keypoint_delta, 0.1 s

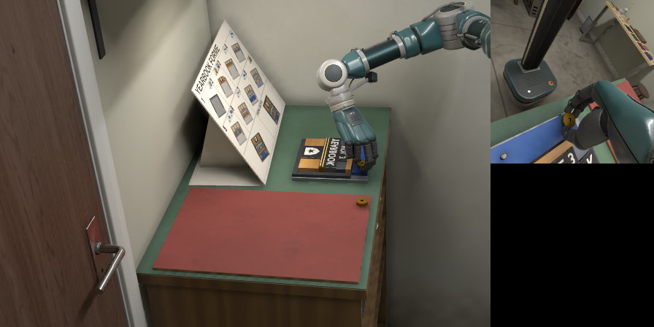R 188 1058 1677, -1 100 1, 45 1 -89, 19, tips 14 29 124, 24 63 125, 6 63 126, -10 40 65, -21 39 59. Base. Camera 1096, -5 52 85, 100 9 0

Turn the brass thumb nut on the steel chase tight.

R501500501516501487483500512t502519495i499492497m500493496r500500498l500500498 B500500500
